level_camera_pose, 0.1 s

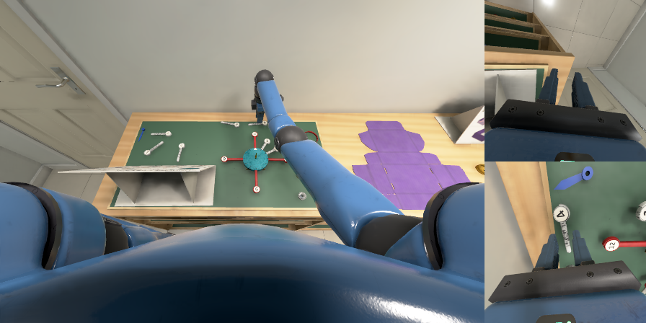R 90 651 610, 0 100 0, 12 0 -99, 28. L -572 597 106, -42 90 14, -91 -41 -8, 28. Base. Head 0 62. Camera 710, 0 88 47, 100 0 0
R523663403500600500512500401028 L357649276458590514409459492028 B500500500 E500500

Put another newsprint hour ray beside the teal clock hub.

R523669403500600500512500401028
